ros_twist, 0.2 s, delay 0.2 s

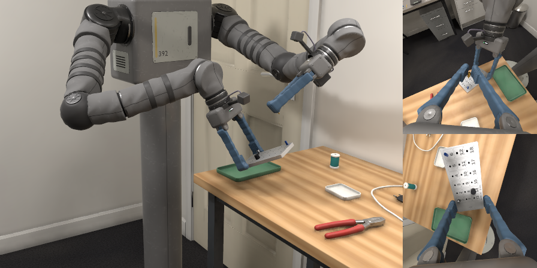R 548 -68 94, 38 33 -86, 31 -93 -21, 69. L 608 -43 244, -28 -70 -66, -80 55 -24, 7. Camera 1452 -921 522, -76 58 -28, 61 80 0

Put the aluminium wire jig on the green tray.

right_twist: {linear: {x: 0.000, y: -0.028, z: 0.036}, angular: {x: -0.05, y: -0.48, z: 0.45}}
right_gripper: {position: 0.059}
left_twist: {linear: {x: -0.008, y: -0.026, z: -0.025}, angular: {x: 0.00, y: 0.00, z: 0.00}}
left_gripper: {position: 0.008}
